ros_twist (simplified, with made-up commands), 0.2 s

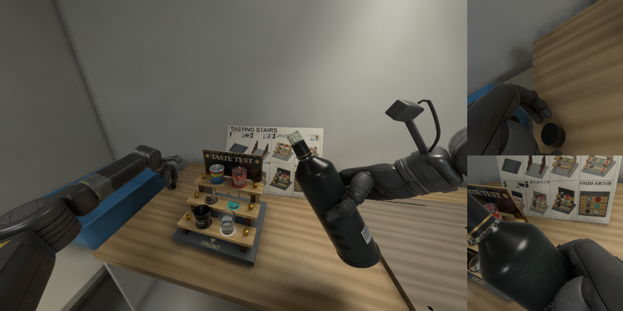R 446 -90 209, -27 68 -69, 95 7 -30, 58, tips 12 12 124, 20 84 125, 4 85 126, -13 89 122, -28 99 105. L 682 478 24, 0 0 -100, -96 -27 0, 45, tips 15 -17 125, 23 -76 126, 6 -77 125, -10 -40 66, -21 -39 60. Base. Head 14 17. Camera 153 24 447, 88 24 -41, 25 -97 -3

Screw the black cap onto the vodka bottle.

right_twist: {linear: {x: 0.000, y: 0.000, z: 0.000}, angular: {x: 0.00, y: 0.00, z: 0.00}}
right_gripper: {position: 0.043}
right_thumb: {thumb_x: 0.000, thumb_y: 0.000, thumb_z: 0.000}
right_index: {index_x: 0.000, index_y: 0.000, index_z: 0.000}
right_middle: {middle_x: 0.000, middle_y: 0.000, middle_z: 0.000}
right_ring: {ring_x: 0.000, ring_y: 0.000, ring_z: 0.000}
right_little: {little_x: 0.000, little_y: 0.000, little_z: 0.000}
left_twist: {linear: {x: 0.000, y: 0.003, z: -0.010}, angular: {x: 0.00, y: 0.00, z: 0.00}}
left_gripper: {position: 0.045}
left_thumb: {thumb_x: 0.000, thumb_y: 0.000, thumb_z: 0.000}
left_index: {index_x: 0.000, index_y: 0.000, index_z: 0.000}
left_middle: {middle_x: 0.000, middle_y: 0.000, middle_z: 0.000}
left_ring: {ring_x: 0.000, ring_y: 0.000, ring_z: 0.000}
left_little: {little_x: 0.000, little_y: 0.000, little_z: 0.000}
cmd_vel: {linear: {x: 0.000, y: 0.000}, angular: {z: 0.00}}
head: {pan: 0.00, tilt: 0.00}
